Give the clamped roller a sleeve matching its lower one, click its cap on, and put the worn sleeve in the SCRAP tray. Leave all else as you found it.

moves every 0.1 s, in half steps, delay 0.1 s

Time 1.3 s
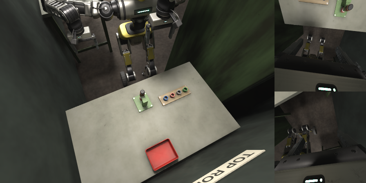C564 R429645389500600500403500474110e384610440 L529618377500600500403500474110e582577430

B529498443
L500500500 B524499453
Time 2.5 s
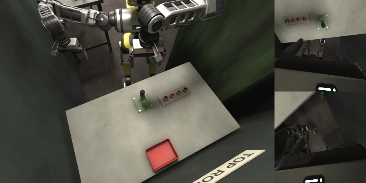C564 R418645368500600500400500493110e383610431 L514618338500600500400500493110e574577378

B550500500
B539500500
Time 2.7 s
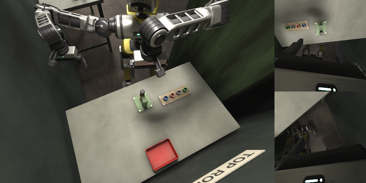C564 R419645355500600500400500493110e384610418 L515618325500600500400500493110e575577366

B525500500
B511500500
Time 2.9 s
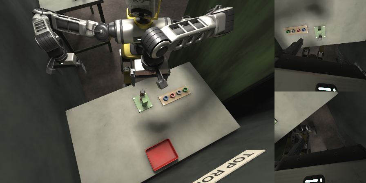C564 R420645347500600500400500493110e385610409 L516618317500600500400500493110e576577356

hold
hold
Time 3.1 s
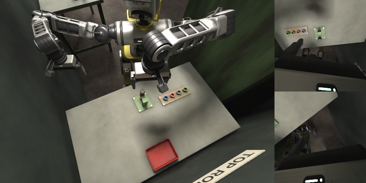C564 R420645346500600500400500493110e385610406 L516618315500600500400500493110e576577353

hold
hold
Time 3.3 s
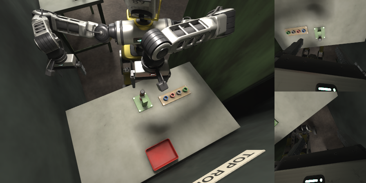C564 R420645346500600500400500493110e385610406 L515618316500600500400500493110e576577354

hold
hold
L518510502
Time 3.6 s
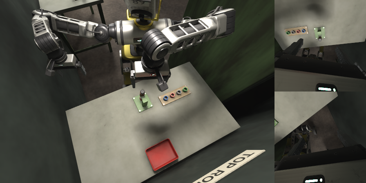C564 R420645346500600500400500493110e385610406 L515618316500600500400500493110e576577354

L539524503
L563538504
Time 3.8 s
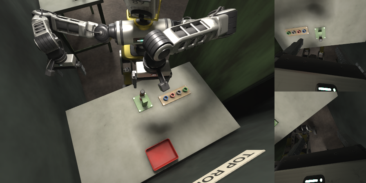C564 R420645346500600500400500493110e385610406 L518620316500600500400500493110e577577354

L578548507
L587554508e586520517
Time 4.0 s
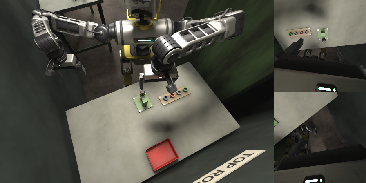C564 R420645346500600500400500493110e385610406 L526624317500600500400500493110e585578354

L592554509e584522522
L592554509e582528525
